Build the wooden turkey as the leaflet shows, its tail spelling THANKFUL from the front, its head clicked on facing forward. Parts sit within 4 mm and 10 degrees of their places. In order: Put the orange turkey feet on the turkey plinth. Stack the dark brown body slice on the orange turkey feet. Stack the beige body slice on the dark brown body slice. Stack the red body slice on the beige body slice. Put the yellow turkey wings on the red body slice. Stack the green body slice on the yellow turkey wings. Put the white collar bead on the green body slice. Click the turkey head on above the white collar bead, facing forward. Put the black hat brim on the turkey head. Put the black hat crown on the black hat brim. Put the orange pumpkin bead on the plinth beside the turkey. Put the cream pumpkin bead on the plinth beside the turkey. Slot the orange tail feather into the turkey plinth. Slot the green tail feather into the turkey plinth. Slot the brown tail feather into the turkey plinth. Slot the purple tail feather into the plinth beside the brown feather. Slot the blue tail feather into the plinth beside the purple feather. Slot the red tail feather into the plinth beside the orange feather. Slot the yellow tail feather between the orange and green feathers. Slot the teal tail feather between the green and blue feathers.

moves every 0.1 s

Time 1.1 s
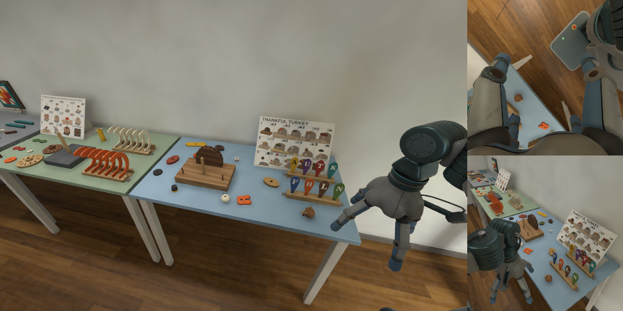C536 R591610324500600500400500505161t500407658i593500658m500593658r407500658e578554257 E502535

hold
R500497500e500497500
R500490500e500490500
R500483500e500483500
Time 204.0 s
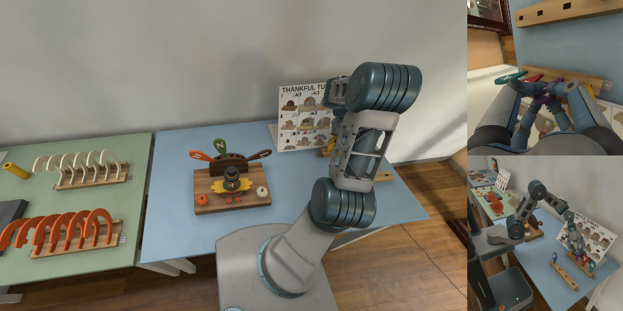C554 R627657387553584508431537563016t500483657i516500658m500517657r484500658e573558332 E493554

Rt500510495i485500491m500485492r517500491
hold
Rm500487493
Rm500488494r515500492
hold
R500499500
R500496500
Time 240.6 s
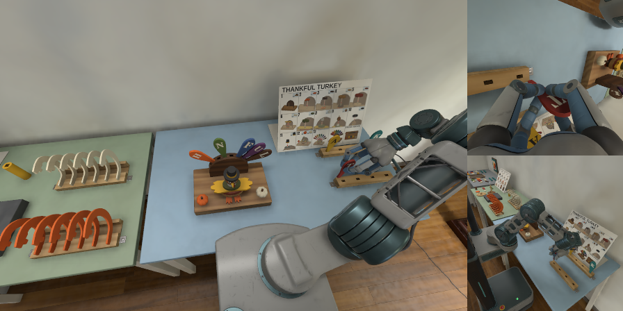C554 R609656349447584495431460561012t500486657i514500656m500517657r484500658e611564307 E493554

R451484521501500491500
R449485523501500491500
R450485524501500491500
R450485523501500491500
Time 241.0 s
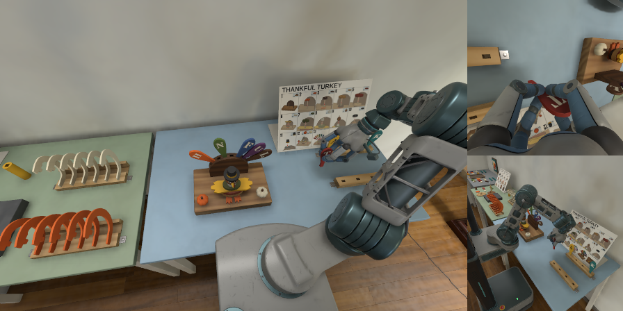C554 R589650359459591497427469561012t500486657i514500656m500517657r484500658e592554307 E493554

R449485522501500491500
R448486521501500491500
R447486520501500491500e470493500
R447486519501500491500m499487493
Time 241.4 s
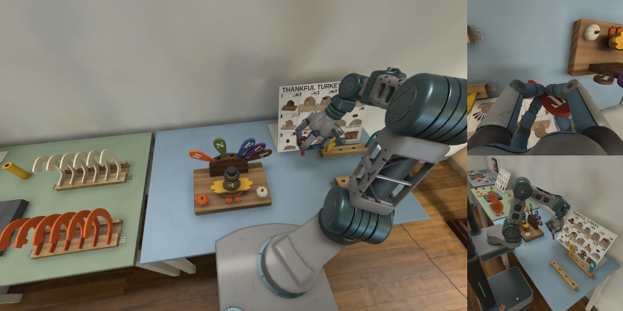C554 R567644368472596498423479560012t500486657i514500656m500517657r484500658e577550308 E493554

R447487518501500491500m499487493
R445488516502500491500m499487493r516499491
R445489513502500491500i488499494m499487494r516499492
R445489510501500491500i488499494m498487494r516499492
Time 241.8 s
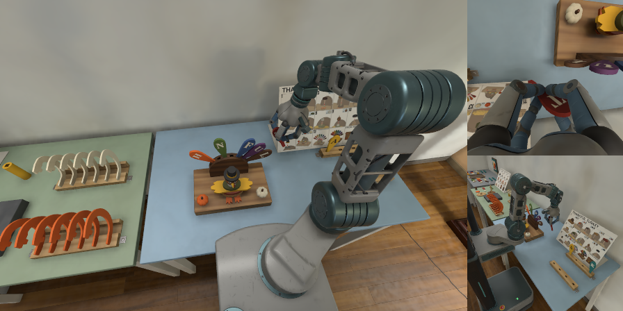C554 R544639375485599499421488560012t500486657i514500656m500517656r484500657e565548310 E493554

R444490509501501491500i488499494m498487494r516499492
R443492506501501491500i488499493m498487493r516499491
R443492503501500490500i488499493m498487493r516499491
R442493500502500490500i488499493m498487493r516499491
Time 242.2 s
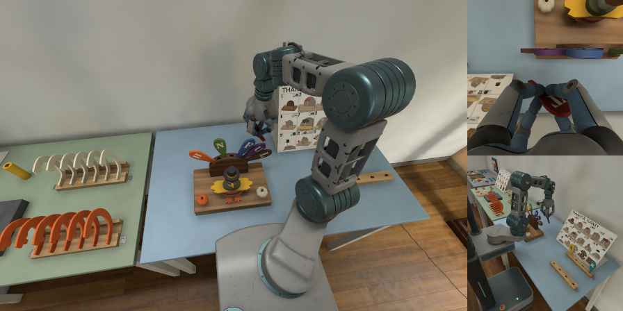C554 R521635379499600500421499561012t500486657i514500656m500517656r484500657e551549316 E493554

R442494498502500491500i488499493m498487493r516499491
R443495494501500491500i488499494m498487494r516499492
R443495492501500490500i488499494m498487494r516499492
R443497490502500490500i488499494m498487494r516499492
